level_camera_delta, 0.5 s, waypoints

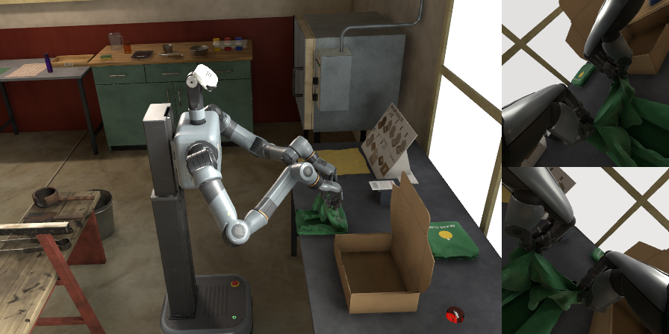R 293 1065 1589, 16 99 0, 98 -15 15, 0, tips 16 33 123, 24 48 124, 6 49 125, -13 48 121. L 291 1064 1713, 17 99 -1, -89 15 43, 0, tips 16 -33 123, 24 -48 124, 6 -49 125, -13 -47 121. Base. Camera 1210, -2 48 87, 100 4 0

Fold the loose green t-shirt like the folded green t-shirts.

R466522501499497482500t505534485i498481490m500488493r500500500 L466522500500498483500t504467485i498519490m500511494r499500500
